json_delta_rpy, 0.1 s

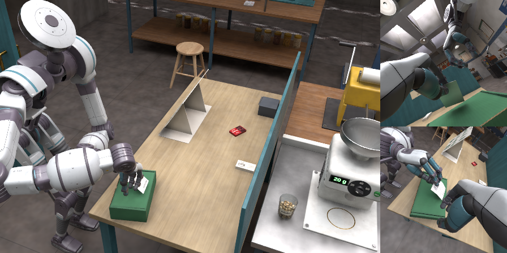R 646 -303 992, -5 -19 -98, 4 98 -20, 30, tips 22 33 153, 30 83 155, 6 83 155. L 576 -182 949, 87 -2 -50, -50 1 -87, 0, tips 22 -48 153, 30 -66 154, 6 -63 154. Base. Camera 1238 -1246 2135, -27 76 -60, 93 36 3

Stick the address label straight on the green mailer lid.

{"right": {"position": {"x": 4.7, "y": 2.7, "z": -13.5}, "rotation": {"roll": -0.6, "pitch": 0.2, "yaw": 3.7}}}
